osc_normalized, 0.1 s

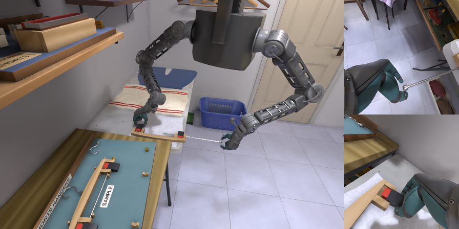R 350 -339 765, 3 0 -100, 37 -93 2, 19, tips 15 23 124, 15 70 125, 7 45 63, -10 42 56. L 213 153 753, -45 -62 -64, -67 -24 70, 15, tips 15 -26 124, 15 -68 126, 6 -44 74, -10 -40 66. Base. Camera 1095 288 1500, -73 -39 -56, -50 87 4

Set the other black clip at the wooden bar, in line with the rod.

[0.003, 0.000, -0.012, 0.013, -0.048, 0.000, 0.92, 0.000, 0.000, 0.000, 0.000, 0.000, 0.000, 0.000, 0.000, 0.000, 0.000, 0.000, 0.000, -0.006, -0.011, -0.009, 0.000, 0.000, 0.000, 0.68, 0.000, 0.000, 0.000, 0.000, 0.000, 0.000, 0.000, 0.000, 0.000, 0.000, 0.000, 0.000, 0.000, 0.000, 0.000]
